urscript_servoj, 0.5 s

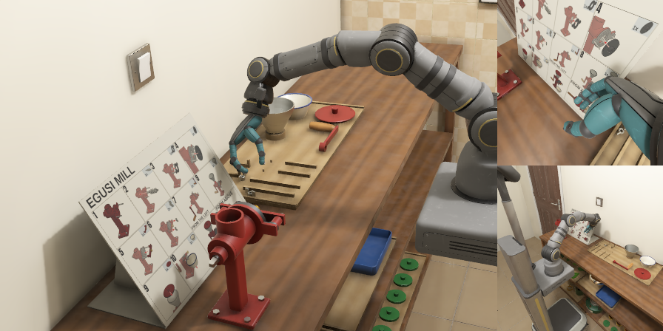R joints -13 45 -16 67 47 69 -17, 556 157 163, -53 43 -73, 85 32 -43, 34, tips 12 17 104, 18 62 105, 3 63 105. Torso joints 537. Base. Camera -59 1409 909, 39 -79 -47, -91 -41 -8
servoj([-0.2322, 0.7890, -0.2841, 1.1744, 0.8275, 1.2070, -0.3008])
rq_move(149)
set_thumb([0.012, 0.017, 0.104])
set_index([0.018, 0.062, 0.105])
set_middle([0.003, 0.063, 0.105])
set_torso([0.537])
set_base([0.000, 0.000, 0.0000])

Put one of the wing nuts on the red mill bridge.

servoj([-0.1227, 0.8126, -0.2119, 1.1762, 0.7910, 1.0535, -0.9294])
rq_move(147)
set_thumb([0.013, 0.016, 0.104])
set_middle([0.003, 0.064, 0.105])
set_base([0.000, 0.000, -0.0005])
